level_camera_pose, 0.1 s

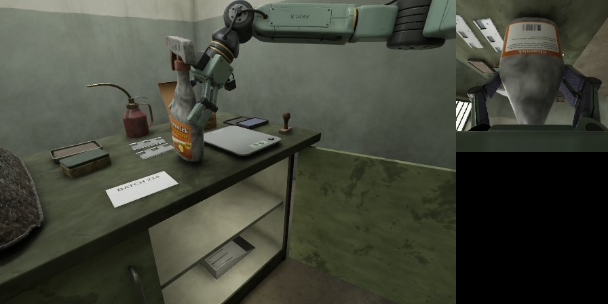R -108 120 528, -56 78 -29, 60 14 -78, 101. Camera 824, -1 39 92, 100 4 0
R473530382444578471560514422101

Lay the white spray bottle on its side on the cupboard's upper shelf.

R476526382444578472568524430092
